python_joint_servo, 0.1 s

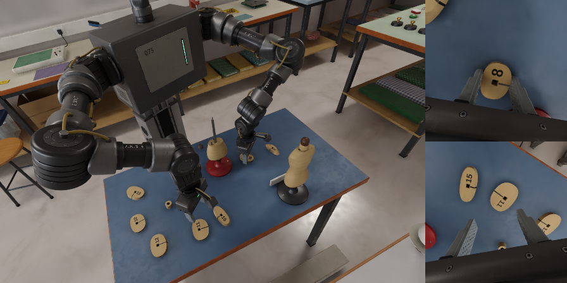R joints 96 31 -120 109 -63 -3 -35, 480 -239 122, 0 0 -100, 34 -94 0, 67. L joints 82 12 -124 106 -58 -17 22, 403 117 12, 0 1 -100, 34 -94 -1, 44. Torso joints 768. Base. Camera 834 -407 809, -56 44 -71, 70 71 -11
right.servo_j([1.679, 0.548, -2.091, 1.896, -1.097, -0.053, -0.605])
right.gripper.move(0.067)
left.servo_j([1.425, 0.202, -2.157, 1.854, -1.016, -0.302, 0.390])
left.gripper.move(0.044)
torso.move(0.768)
base.move(0.000, 0.000, 0.000)

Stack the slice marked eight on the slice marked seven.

right.servo_j([1.679, 0.548, -2.091, 1.897, -1.098, -0.054, -0.605])
left.servo_j([1.436, 0.205, -2.152, 1.870, -1.024, -0.299, 0.401])
left.gripper.move(0.040)
